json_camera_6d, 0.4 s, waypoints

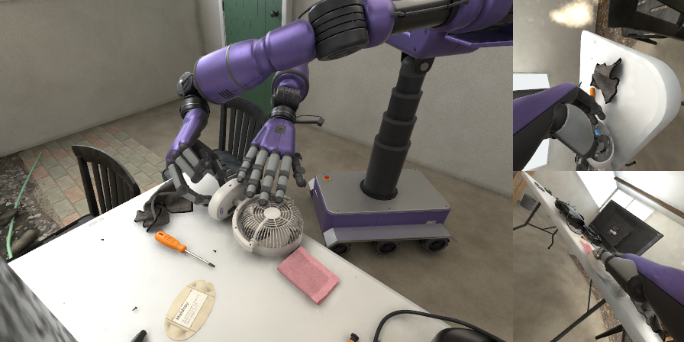R 60 70 893, -17 95 25, -16 23 -96, 53, tips 97 182 130, 46 252 168, 7 269 178, -31 253 170, -70 216 147. L -127 60 808, 60 80 2, 64 -50 59, 45, tips 25 -46 217, 42 -117 220, 10 -118 219, -17 -70 113, -38 -70 102. Camera 566, -2 -81 -58
{"right": {"position": [0.060, 0.070, 0.893], "rotation": [0.973, 0.204, -0.111, -0.157, 0.226, -0.961], "gripper": 0.053, "thumb": [0.097, 0.182, 0.130], "index": [0.046, 0.252, 0.168], "middle": [0.007, 0.269, 0.178], "ring": [-0.031, 0.253, 0.170], "little": [-0.070, 0.216, 0.147]}, "left": {"position": [-0.127, 0.060, 0.808], "rotation": [-0.476, 0.344, 0.809, 0.638, -0.498, 0.587], "gripper": 0.045, "thumb": [0.025, -0.046, 0.217], "index": [0.042, -0.117, 0.220], "middle": [0.010, -0.118, 0.219], "ring": [-0.017, -0.070, 0.113], "little": [-0.038, -0.070, 0.102]}}

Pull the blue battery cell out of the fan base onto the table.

{"right": {"position": [0.059, 0.076, 0.900], "rotation": [0.974, 0.205, -0.101, -0.161, 0.302, -0.940], "gripper": 0.051, "thumb": [0.098, 0.181, 0.130], "index": [0.047, 0.250, 0.171], "middle": [0.007, 0.268, 0.178], "ring": [-0.031, 0.253, 0.170], "little": [-0.070, 0.214, 0.150]}, "left": {"position": [-0.122, 0.064, 0.807], "rotation": [-0.457, 0.338, 0.823, 0.650, -0.505, 0.568], "gripper": 0.048, "thumb": [0.025, -0.044, 0.217], "index": [0.042, -0.119, 0.219], "middle": [0.011, -0.119, 0.219], "ring": [-0.018, -0.070, 0.114], "little": [-0.038, -0.070, 0.103]}}
